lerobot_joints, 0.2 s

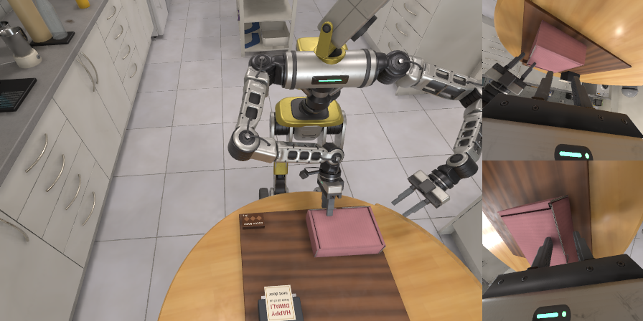R joints 79 16 -105 110 46 -79 9, 411 1 823, 45 4 -89, -89 -7 -45, 41. L joints 54 73 -71 107 117 -39 -54, 453 212 898, 33 -71 -62, 91 42 0, 36. Torso joints 389. Base. Camera 901 -267 1702, -63 -3 -78, -1 100 -3
{"right_j1.pos": 79.0, "right_j2.pos": 16.0, "right_j3.pos": -105.3, "right_j4.pos": 109.8, "right_j5.pos": 46.4, "right_j6.pos": -79.4, "right_j7.pos": 8.6, "right_grip.pos": 37, "left_j1.pos": 54.5, "left_j2.pos": 73.0, "left_j3.pos": -70.5, "left_j4.pos": 107.2, "left_j5.pos": 116.7, "left_j6.pos": -38.9, "left_j7.pos": -54.5, "left_grip.pos": 33, "t1.pos": 388.7, "forward.pos": 0.0, "left.pos": 0.0, "turn_left.pos": 0.0}

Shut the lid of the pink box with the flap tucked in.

{"right_j1.pos": 81.0, "right_j2.pos": 16.7, "right_j3.pos": -104.0, "right_j4.pos": 110.9, "right_j5.pos": 49.1, "right_j6.pos": -80.1, "right_j7.pos": 7.5, "right_grip.pos": 36, "left_j1.pos": 54.4, "left_j2.pos": 73.0, "left_j3.pos": -70.5, "left_j4.pos": 107.2, "left_j5.pos": 116.7, "left_j6.pos": -38.9, "left_j7.pos": -54.5, "left_grip.pos": 33, "t1.pos": 388.9, "forward.pos": 0.0, "left.pos": 0.0, "turn_left.pos": 0.0}
